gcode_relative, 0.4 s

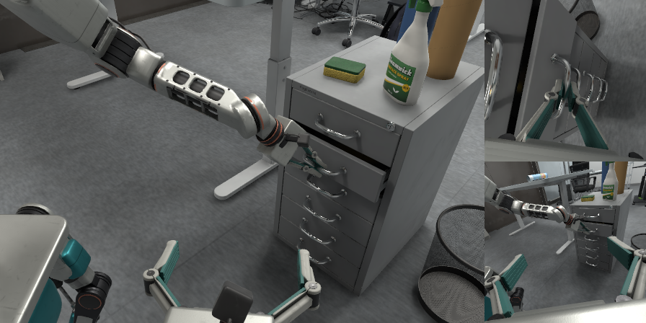R 554 -57 288, 11 97 -22, 99 -10 4, 144. L 751 424 33, 68 20 -70, -53 -53 -66, 11. Camera 558 -367 670, 0 79 -62, 100 1 1

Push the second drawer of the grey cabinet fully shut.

T2 G91 G1 X12.3 Y13.1 Z0.1 A0.5 B-0.5 C0.1 S0.2
